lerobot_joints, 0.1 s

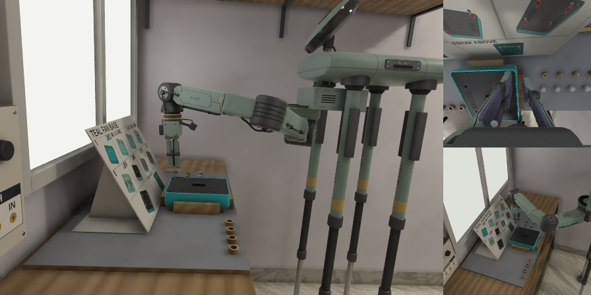R joints -62 103 83 98 75 101 146, 706 115 886, -9 5 -100, -6 -100 -4, 20. Torso joints 586. Base. Camera 600 1152 1144, -5 -98 -19, -100 4 6
{"j1.pos": -61.9, "j2.pos": 102.9, "j3.pos": 82.8, "j4.pos": 97.7, "j5.pos": 75.3, "j6.pos": 100.7, "j7.pos": 145.8, "grip.pos": 16, "t1.pos": 586.1, "forward.pos": 0.0, "left.pos": 0.0, "turn_left.pos": 0.0}

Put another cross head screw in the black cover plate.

{"j1.pos": -61.6, "j2.pos": 103.9, "j3.pos": 83.7, "j4.pos": 100.9, "j5.pos": 73.7, "j6.pos": 97.7, "j7.pos": 122.9, "grip.pos": 16, "t1.pos": 586.1, "forward.pos": 0.1, "left.pos": -0.1, "turn_left.pos": 0.0}
